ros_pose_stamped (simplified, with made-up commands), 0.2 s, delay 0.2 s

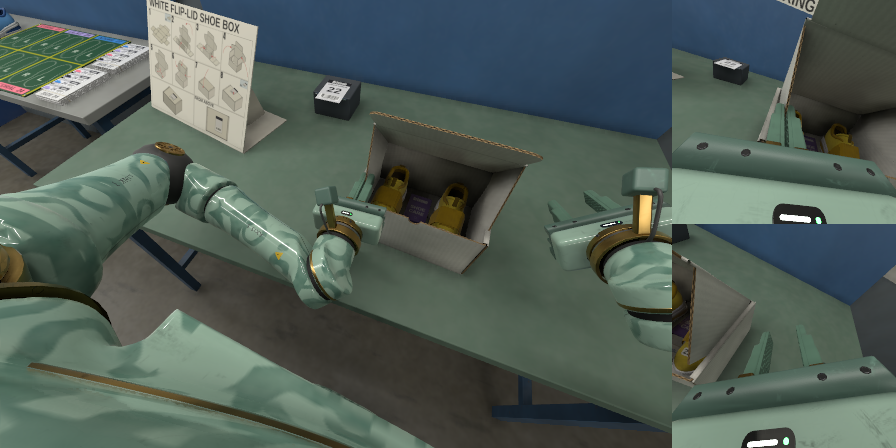R 537 -187 192, 91 10 -41, 33 -77 54, 34. L 496 126 144, 100 6 -4, 6 -100 7, 2. Base. Head 25 55. Camera 155 30 504, 52 24 -82, 42 -91 0
right_pose: {position: {x: 0.5372, y: -0.1875, z: 0.1917}, orientation: {x: 0.782, y: 0.307, z: 0.524, w: 0.141}}
right_gripper: {position: 0.0339}
left_pose: {position: {x: 0.4956, y: 0.1255, z: 0.1443}, orientation: {x: 0.721, y: 0.047, z: 0.691, w: 0.004}}
left_gripper: {position: 0.0021}
base: {forward: 0.0000, left: 0.0000, turn_left: 0.000}
head: {pan: 0.436, tilt: 0.960}

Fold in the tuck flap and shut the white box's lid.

right_pose: {position: {x: 0.5477, y: -0.1729, z: 0.2358}, orientation: {x: 0.790, y: 0.416, z: 0.425, w: 0.148}}
right_gripper: {position: 0.0416}
left_pose: {position: {x: 0.4960, y: 0.1259, z: 0.1438}, orientation: {x: 0.722, y: 0.049, z: 0.690, w: 0.004}}
left_gripper: {position: 0.0028}
base: {forward: 0.0000, left: -0.0001, turn_left: 0.000}
